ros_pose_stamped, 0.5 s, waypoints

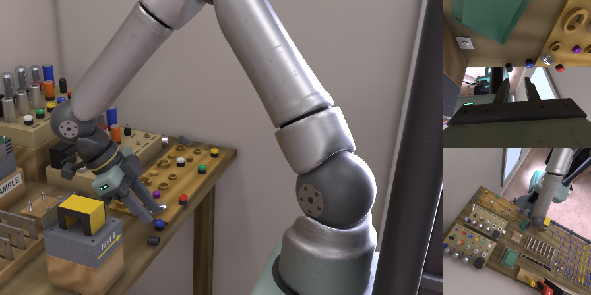R 392 -65 67, -54 -20 -82, 23 -97 9, 32. Camera -54 745 660, 31 -84 -44, -93 -36 3
pose: {position: {x: 0.3918, y: -0.0646, z: 0.0672}, orientation: {x: 0.948, y: 0.099, z: -0.291, w: 0.078}}
gripper: {position: 0.0321}

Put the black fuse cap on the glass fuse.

pose: {position: {x: 0.3850, y: -0.0514, z: 0.0303}, orientation: {x: 0.946, y: 0.118, z: -0.300, w: 0.038}}
